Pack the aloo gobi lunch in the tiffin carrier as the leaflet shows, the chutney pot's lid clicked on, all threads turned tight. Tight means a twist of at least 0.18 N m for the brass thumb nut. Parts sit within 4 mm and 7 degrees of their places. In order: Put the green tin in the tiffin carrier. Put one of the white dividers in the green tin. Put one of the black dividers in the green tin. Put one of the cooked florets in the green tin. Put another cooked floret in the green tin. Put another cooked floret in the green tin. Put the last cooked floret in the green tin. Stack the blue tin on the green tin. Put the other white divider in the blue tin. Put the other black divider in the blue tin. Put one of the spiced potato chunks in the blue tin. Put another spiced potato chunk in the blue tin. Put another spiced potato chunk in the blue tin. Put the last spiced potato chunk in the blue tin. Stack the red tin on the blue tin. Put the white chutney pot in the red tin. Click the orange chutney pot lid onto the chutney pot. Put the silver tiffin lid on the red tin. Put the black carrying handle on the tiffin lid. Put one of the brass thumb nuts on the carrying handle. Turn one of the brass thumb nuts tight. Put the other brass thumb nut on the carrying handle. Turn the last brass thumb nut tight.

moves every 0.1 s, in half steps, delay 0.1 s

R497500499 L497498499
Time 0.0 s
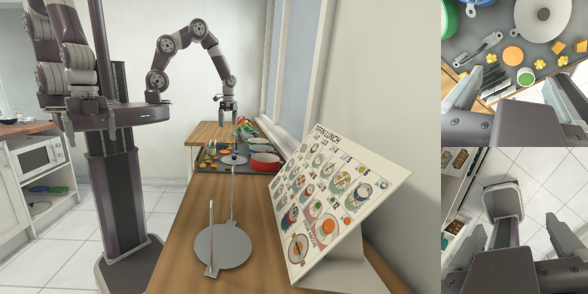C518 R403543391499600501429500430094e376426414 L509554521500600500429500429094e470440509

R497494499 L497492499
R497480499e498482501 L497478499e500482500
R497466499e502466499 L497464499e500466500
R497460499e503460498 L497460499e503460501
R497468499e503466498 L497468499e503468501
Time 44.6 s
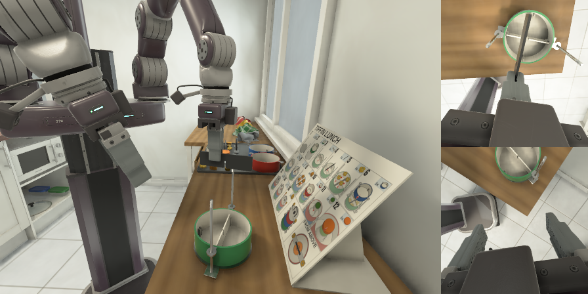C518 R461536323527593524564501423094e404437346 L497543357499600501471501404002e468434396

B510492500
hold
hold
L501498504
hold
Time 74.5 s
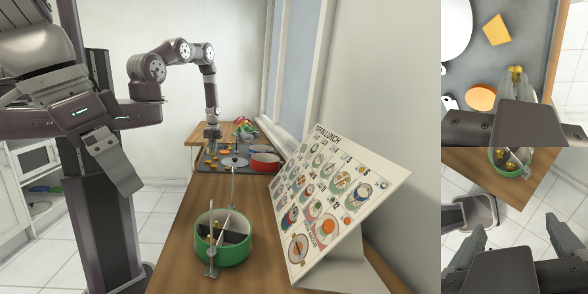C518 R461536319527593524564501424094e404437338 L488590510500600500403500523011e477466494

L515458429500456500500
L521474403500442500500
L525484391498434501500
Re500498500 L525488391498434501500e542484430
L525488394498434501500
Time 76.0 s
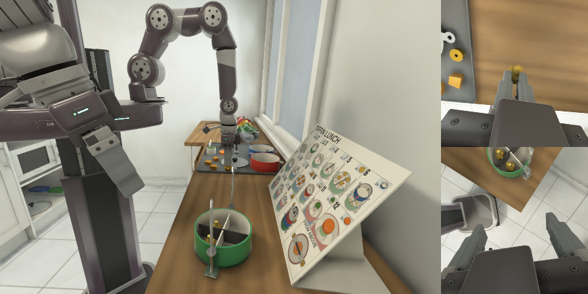C518 R461536319527593524564501423094e404436338 L507576430500600501496501400011e492450432

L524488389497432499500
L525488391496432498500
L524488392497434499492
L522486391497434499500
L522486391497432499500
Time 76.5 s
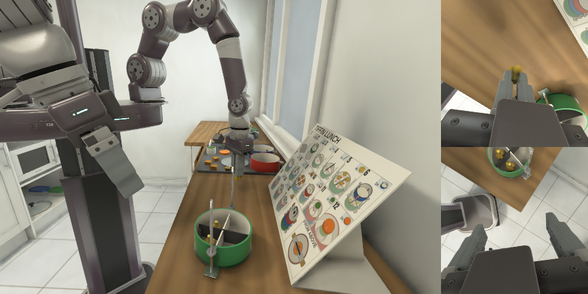C518 R461536319527593524564501423094e404436338 L515573400499600502557502418011e489450411

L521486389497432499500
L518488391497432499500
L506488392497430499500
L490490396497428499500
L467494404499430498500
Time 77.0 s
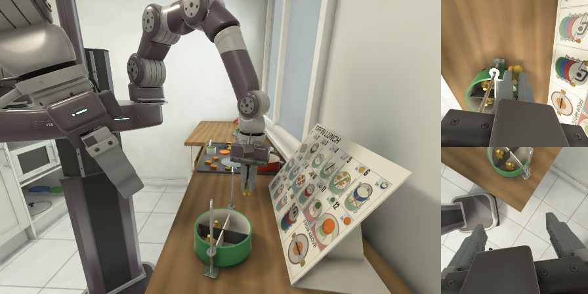C518 R461536319527593524564501423094e404436338 L519570371499600501595501470010e487454395

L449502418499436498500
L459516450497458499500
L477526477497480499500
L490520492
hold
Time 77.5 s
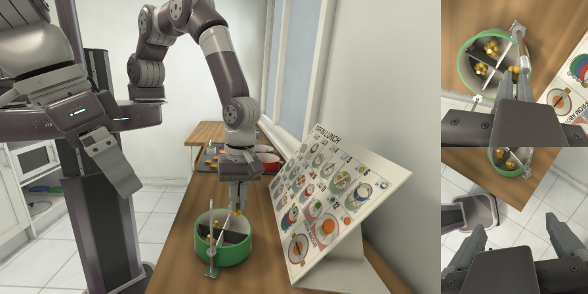C518 R461536319527593524564501424094e404436338 L511574356500600500600500510010e482459384

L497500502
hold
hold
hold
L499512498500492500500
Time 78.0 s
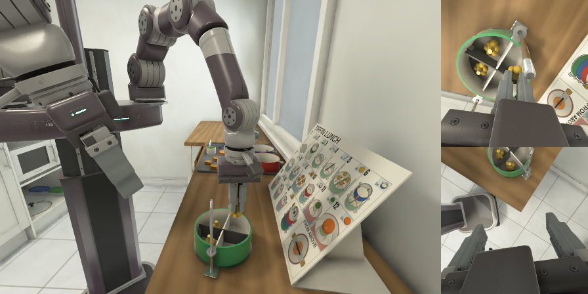C518 R461536319527593524564501424094e404436338 L510574356500600500600500510010e481459384

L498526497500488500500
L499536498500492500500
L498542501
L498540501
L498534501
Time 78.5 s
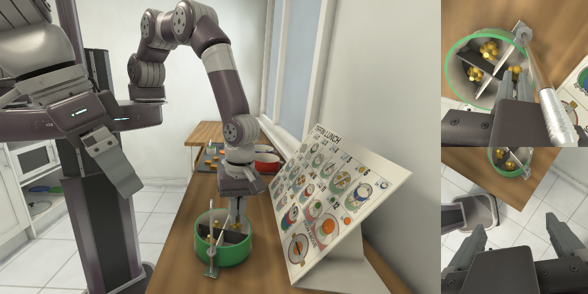C518 R461536319527593524564501423094e404436338 L511584355499600501599501516010e483466382

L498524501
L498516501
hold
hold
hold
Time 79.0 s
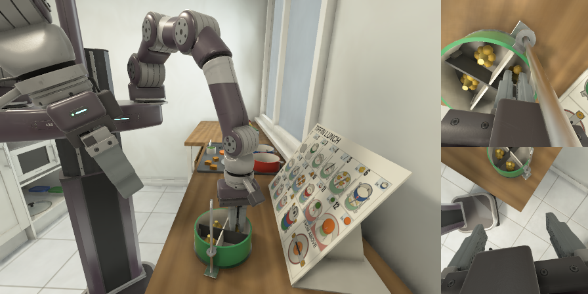C518 R461536319527593524564501424094e404436338 L511589355499600500599501516010e484472381

L497498502500500500510
L497498499500500500506
L497498499
hold
L498494501
L498470501
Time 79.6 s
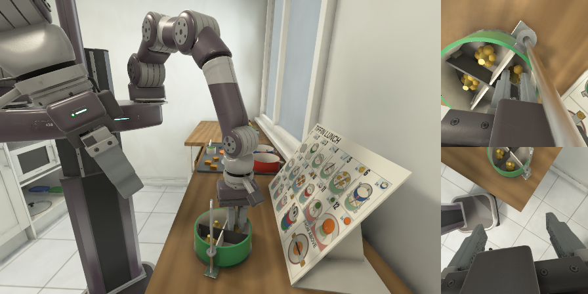C518 R461536319527593524564501424094e404436338 L510589355499600500599501516016e484472381

L498444501
L497420502
L498406501
L502396503
L507398510501504502500
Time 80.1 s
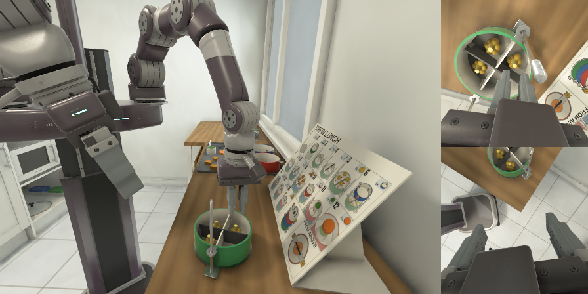C518 R461536319527593524564501424094e404436338 L511573355500600500599500516016e481458384

L526412528501512502500
L544438550503520501508
L547474572502528499500
L537502591500532500500
L521514602501534502500
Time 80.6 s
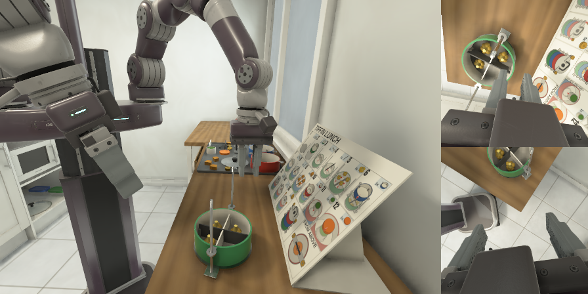C518 R461536319527593524564501424094e404436338 L519554365500600500600500501024e481445394

L507512606502534499500
L497512606502532499500
L491514608502532499500
L491514608502532499500
L493512607503532501500
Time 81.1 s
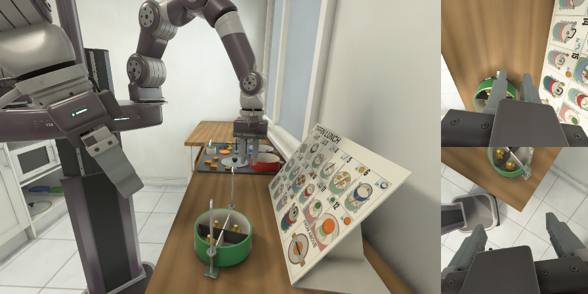C518 R461536319527593524564501424094e404436338 L521558394500600499596500470024e485442409

L491514608503532501500
L491514608502532499500
L491514608502532499500
L491512608503532501500
L489514609503532501500
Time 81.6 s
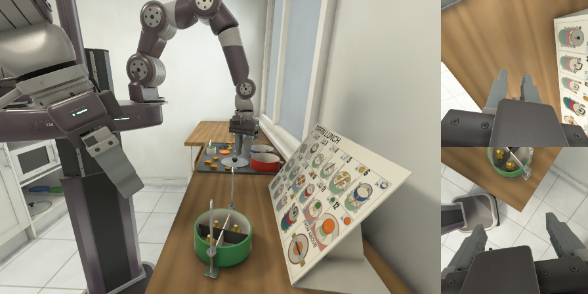C518 R461536319527593524564501424094e404436338 L520562423500600499582500443024e488442426

L491514608502532499500
L491512608502532499500
L491512608503532501500
L492514609503532501500
L492514609502532499500
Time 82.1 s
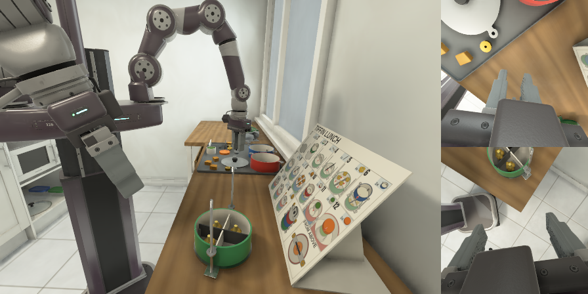C518 R461536319527593524564501424094e404436338 L518566452499600499561499421024e489445445

L491514608502532499500
L491514608504532499500
L491512608504532499500
L491512608503532501500
L491514608503532501500
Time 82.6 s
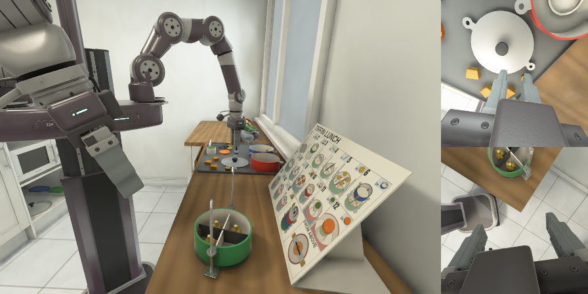C518 R461536319527593524564501424094e404437338 L516571481500600499535499406024e487452463

L491514608502532499500
L491512608502532499500
L491512608503532501500
L491514608503532501500
L491514608502532499500
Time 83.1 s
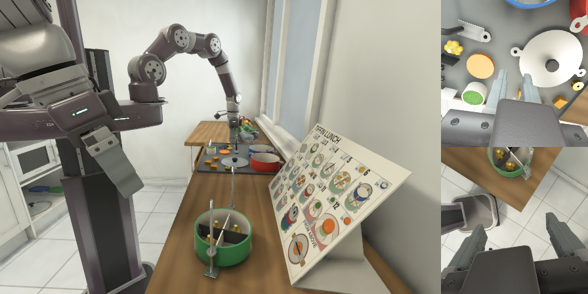C518 R461536319527593524564501424094e404437338 L514575510499600499505499400024e484462480

L491514605502530499500
L493512597503528498500
L494510574504522499500
L495506549503514501500
L495502525502508499500
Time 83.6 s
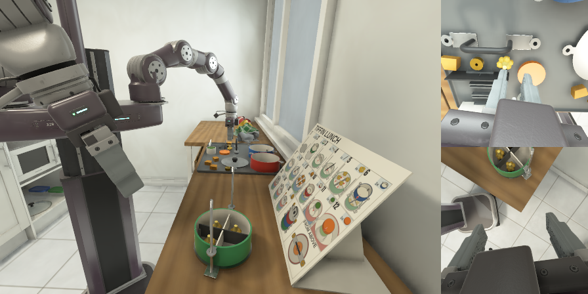C518 R461536319527593524564501424094e404437338 L512579536500600499479499402024e481477492

hold
hold
hold
hold
hold
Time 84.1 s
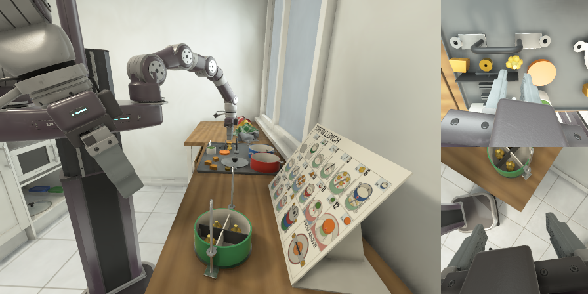C518 R461536319527593524564501424094e404437338 L512579539500600500475500403024e480480494

L499498498
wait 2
L499520498
L499540498
L499544498
L499538498
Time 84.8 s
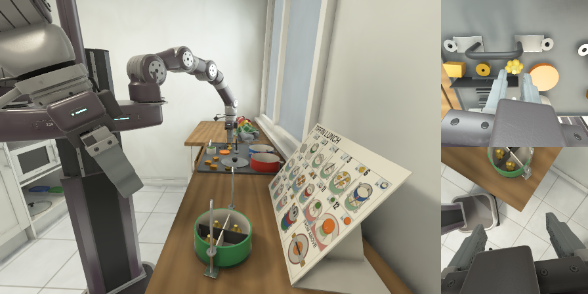C518 R461536319527593524564501424094e404437338 L512585539500600499475499403024e480484494

L499528498
L497518499
L497508499
hold
hold
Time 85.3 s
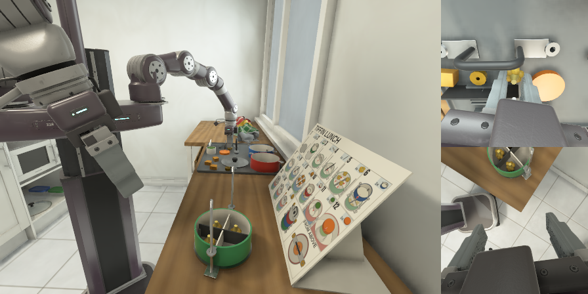C518 R461536319527593524564501424094e404437338 L512591539500600499475499403024e481490494

L499498498500500500483
hold
L497498499
hold
L499492498500500500497
L498468489500500500497
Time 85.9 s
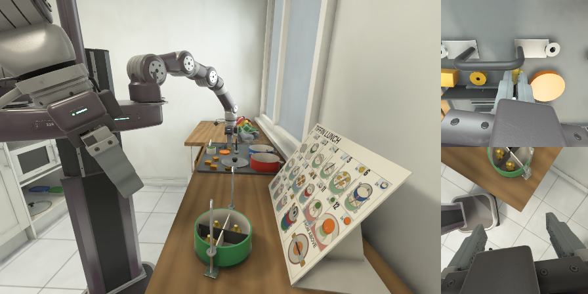C518 R461536319527593524564501424094e404437338 L512591539500600499475499403010e481490494

L496442476500500500497
L492440445500504500500
L489452416500506500500
L485470399500506500500
L486484394498506501500
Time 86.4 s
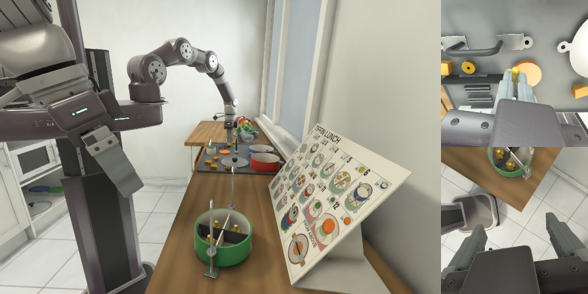C518 R461536319527593524564501424094e404437338 L511580528500600500473501404010e481472489

L486490394498506501500
L486492394498506501500
L486492394498508501500
L486492394498508501500
L486492394497506499500
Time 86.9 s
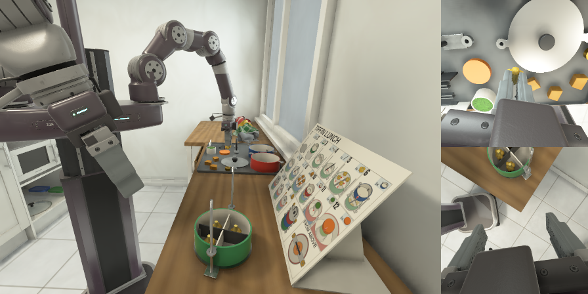C518 R461536319527593524564501424094e404437338 L508577499500600501467501406010e483458475

L483492393496506501500
L483492393498506501500
L486492394498508501500
L486492394497508499500
L484492395497506499500
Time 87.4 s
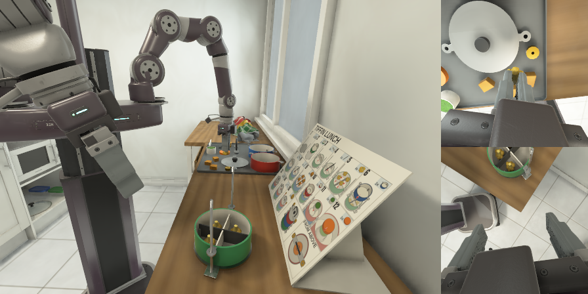C518 R461536319527593524564501424094e404437338 L505575470500600501461501408010e486451459

L484492395498506501500
L485492396498506501500
L485492392497508499500
L483492393497508499500
L485492392498506501500
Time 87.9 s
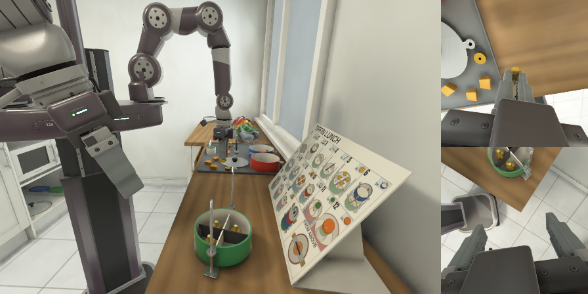C518 R461536319527593524564501424094e404437338 L502573442500600501456501410010e487447439

L484492395498506501500
L484492395497508499500
L485492392497508499500
L485492392500506500500
L485490392500506500500
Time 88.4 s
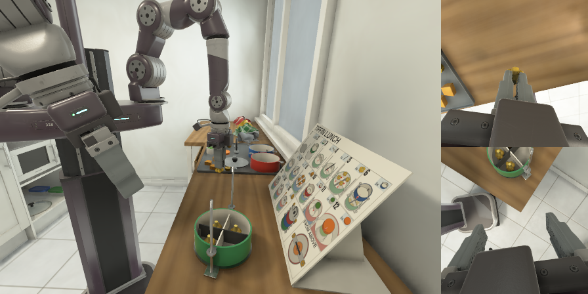C518 R461536319527593524564501423094e404436338 L498571413500600500450500413010e485445416

L485490392497508499500
L484492395497508502500
L493494394498506501500
L499494392497506499500
L507494393497508499500
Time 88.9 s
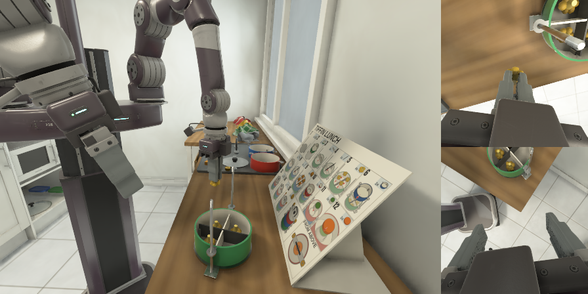C518 R461536319527593524564501423094e404436338 L496570384500600502445501417010e478446397

L514496396498508501500
L524498397498506501500
L531498399497506499500
L534502404497506499500
L529510415497506499500
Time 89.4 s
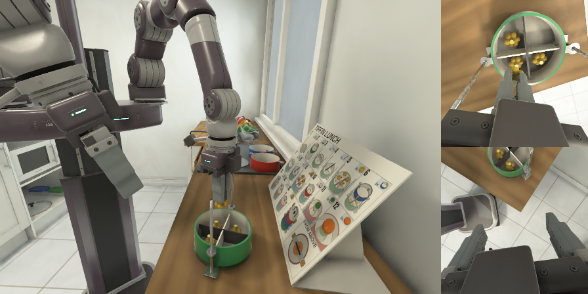C518 R461536319527593524564501423094e404436338 L502569356500600501440501420010e476453383

L520520440
L510524472497502499500
L503516491
hold
hold
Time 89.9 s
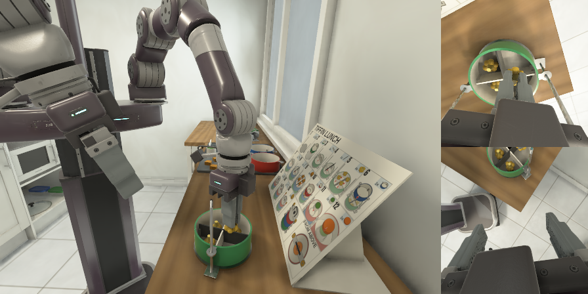C518 R461536319527593524564501423094e404436338 L507574343500600501437500422010e478463377

hold
L497506499500512500500
L499516498500520500500
L499530498500514500500
L498544501
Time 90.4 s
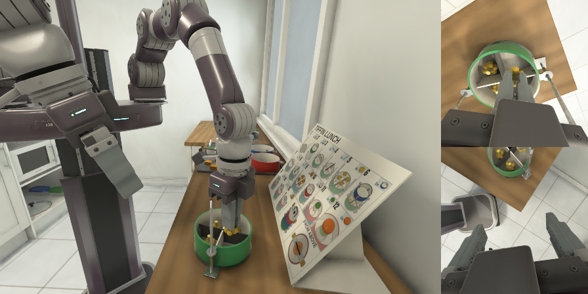C518 R461536319527593524564501424094e404436338 L507576342500600500431500427010e478464376

L497546502
L498540501
L498530501
L498520501
hold
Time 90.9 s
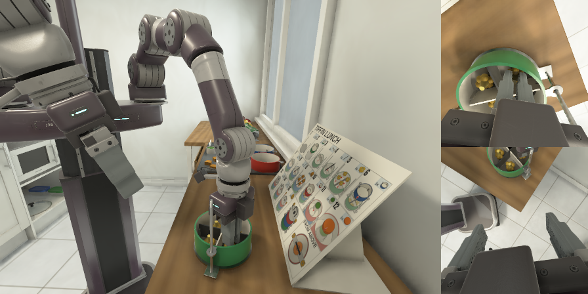C518 R461536319527593524564501423094e404436338 L507588342500600501430500429010e480474374

L498500501
hold
hold
R491500472500506500500 L498500501500500500506
R485500442500512500500 L498494501
R481498426500514500500 L498472501
